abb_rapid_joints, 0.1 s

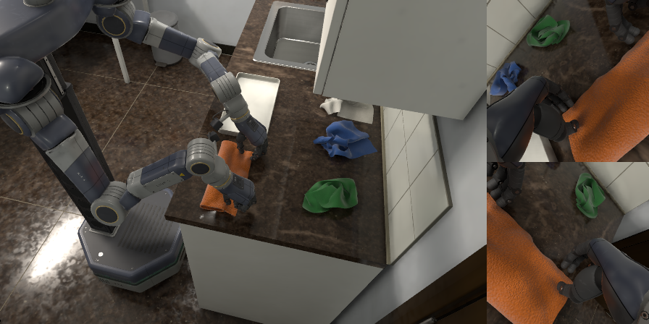R joints 17 38 -28 90 19 -94 2, 549 -162 935, -14 -3 -99, 96 23 -14, 23, tips 15 28 124, 24 66 125, 7 66 125, -10 40 66, -22 39 60. L joints 18 60 -70 85 37 -84 43, 543 24 935, -13 3 -99, -97 21 14, 24, tips 15 -27 124, 21 -66 125, 4 -66 125, -12 -66 122, -28 -69 109. Torso joints 604. Base. Camera 658 -655 1761, -11 61 -79, 97 23 3
T_ROB_R: MoveAbsJ [17.5,38.0,-27.5,90.3,19.0,-94.3,2.3], vmax, fine, tool0;
T_ROB_R: g_MoveTo 23.3;
T_ROB_R: Set_thumb [14.7,27.9,124.4];
T_ROB_R: Set_index [23.5,66.2,125.3];
T_ROB_R: Set_middle [6.5,66.2,125.3];
T_ROB_R: Set_ring [-10.1,40.1,66.2];
T_ROB_R: Set_little [-21.6,38.8,59.9];
T_ROB_L: MoveAbsJ [17.9,60.4,-69.7,84.8,37.1,-83.5,43.4], vmax, fine, tool0;
T_ROB_L: g_MoveTo 24.0;
T_ROB_L: Set_thumb [15.1,-27.3,124.4];
T_ROB_L: Set_index [21.2,-66.5,125.5];
T_ROB_L: Set_middle [3.6,-66.2,125.3];
T_ROB_L: Set_ring [-12.2,-66.4,121.7];
T_ROB_L: Set_little [-27.7,-68.6,109.1];
Set_torso [603.7];
Set_base [0.0,0.0,0.0];

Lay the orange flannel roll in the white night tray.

T_ROB_R: MoveAbsJ [17.2,38.7,-27.4,89.9,19.1,-94.5,2.4], vmax, fine, tool0;
T_ROB_R: g_MoveTo 28.9;
T_ROB_R: Set_thumb [14.8,25.0,124.4];
T_ROB_R: Set_index [23.5,67.9,125.2];
T_ROB_R: Set_middle [6.5,68.8,125.2];
T_ROB_R: Set_ring [-10.1,40.1,66.3];
T_ROB_R: Set_little [-21.4,38.8,60.0];
T_ROB_L: MoveAbsJ [17.5,60.9,-69.2,84.2,37.5,-83.6,43.0], vmax, fine, tool0;
T_ROB_L: g_MoveTo 28.4;
T_ROB_L: Set_thumb [15.2,-24.3,124.2];
T_ROB_L: Set_index [21.1,-68.2,125.6];
T_ROB_L: Set_middle [3.6,-69.3,125.3];
T_ROB_L: Set_ring [-12.2,-70.1,121.7];
T_ROB_L: Set_little [-27.7,-71.3,109.1];
Set_base [-0.2,0.0,0.0];
